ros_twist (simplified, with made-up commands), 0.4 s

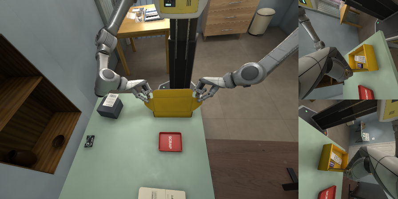R 622 -36 170, 24 59 -77, -93 37 0, 0, tips 17 42 134, 18 56 135, 7 47 74, -11 43 65. L 560 201 170, 49 -41 -77, 63 78 0, 0, tips 17 -43 134, 18 -57 135, 7 -48 75, -11 -43 67. Base. Camera 988 182 715, -53 -31 -79, -33 93 -14

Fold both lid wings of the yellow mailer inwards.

right_twist: {linear: {x: -0.047, y: 0.016, z: -0.001}, angular: {x: -0.02, y: 0.00, z: -0.93}}
right_gripper: {position: 0.000}
right_thumb: {thumb_x: 0.000, thumb_y: 0.000, thumb_z: 0.000}
right_index: {index_x: -0.001, index_y: 0.000, index_z: 0.003}
right_middle: {middle_x: 0.000, middle_y: 0.000, middle_z: -0.010}
right_ring: {ring_x: 0.000, ring_y: 0.003, ring_z: -0.007}
left_twist: {linear: {x: -0.031, y: -0.040, z: -0.003}, angular: {x: 0.04, y: 0.01, z: 0.93}}
left_gripper: {position: 0.000}
left_thumb: {thumb_x: 0.000, thumb_y: -0.001, thumb_z: 0.000}
left_index: {index_x: 0.000, index_y: 0.000, index_z: 0.000}
left_middle: {middle_x: 0.000, middle_y: 0.000, middle_z: -0.006}
left_ring: {ring_x: 0.000, ring_y: -0.003, ring_z: -0.007}
cmd_vel: {linear: {x: 0.000, y: 0.000}, angular: {z: 0.000}}
